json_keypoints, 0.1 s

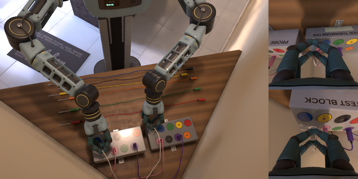R 689 -184 114, 71 7 -70, -10 100 0, 0, tips 19 -3 131, 19 6 132, -19 6 131, -19 -9 131. L 633 37 83, 48 -4 -87, 8 100 0, 0, tips 19 3 130, 19 -6 131, -19 -8 130, -19 7 130. Base. Camera 819 -126 906, -40 13 -91, 22 98 5
{"right": {"points": [603.8, -192.3, 198.5, 689.6, -194.2, 114.1, 687.7, -174.3, 114.1], "thumb": [18.6, -3.0, 130.8], "index": [18.6, 6.3, 132.0], "middle": [-18.6, 6.3, 131.1], "ring": [-18.6, -8.9, 130.7]}, "left": {"points": [574.9, 41.7, 187.8, 633.8, 46.7, 82.9, 632.1, 26.8, 83.0], "thumb": [18.6, 3.5, 129.7], "index": [18.6, -5.9, 130.6], "middle": [-18.6, -7.8, 130.1], "ring": [-18.6, 7.3, 130.2]}, "base": [0.0, 0.0, 0.000]}

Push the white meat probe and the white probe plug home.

{"right": {"points": [607.4, -192.9, 196.6, 691.4, -195.0, 110.4, 689.5, -175.1, 110.4], "thumb": [18.6, 3.0, 124.8], "index": [18.6, -10.7, 121.0], "middle": [-18.6, -8.7, 121.1], "ring": [-18.6, 7.1, 121.7]}, "left": {"points": [579.0, 41.4, 184.7, 635.3, 46.9, 78.4, 633.6, 27.0, 78.3], "thumb": [18.6, -1.6, 125.7], "index": [18.6, 8.1, 121.6], "middle": [-18.6, 7.2, 122.1], "ring": [-18.6, -6.7, 122.2]}, "base": [-0.1, -0.1, 0.000]}
